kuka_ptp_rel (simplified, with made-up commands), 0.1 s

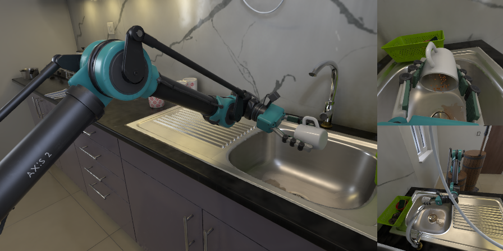R joints -45 58 119 -76 89 -70, 968 373 95, 70 -67 -23, -71 -62 -34, 64. Camera 614 -264 441, 0 91 -41, 100 -2 -5

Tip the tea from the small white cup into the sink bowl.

PTP_REL {A1 0.52, A2 -0.14, A3 -1.89, A4 3.53, A5 1.04, A6 0.98}
GRIP(54.7)
